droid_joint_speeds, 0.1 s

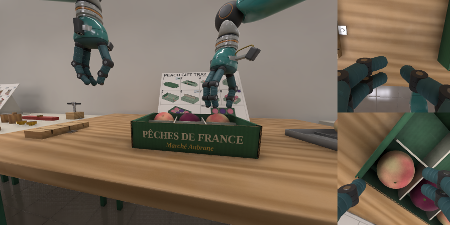R joints 139 51 -94 87 116 -84 -74, 542 -60 105, -4 4 -100, -71 70 6, 70, tips 0 -44 146, 12 43 147, -12 43 147. L joints 123 92 -66 112 -68 103 -38, 453 293 171, 1 0 -100, 1 -100 0, 15, tips 0 17 146, 12 -16 147, -12 -15 147. Torso joints 333. Base. Camera 179 20 115, 97 21 -12, 21 -98 0

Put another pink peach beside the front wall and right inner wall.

[0.08, 0.56, -0.13, 0.22, -0.04, -0.03, 0.62, 0.36, 0.000, 0.000, 0.000, 0.000, 0.000, 0.000, 0.000, 0.000, 0.000, 0.01, -0.02, 0.00, -0.01, 0.00, 0.01, 0.00, 0.88, 0.000, 0.000, 0.000, 0.000, 0.000, 0.000, 0.000, 0.000, 0.000, -0.003, 0.000, 0.000, 0.00]
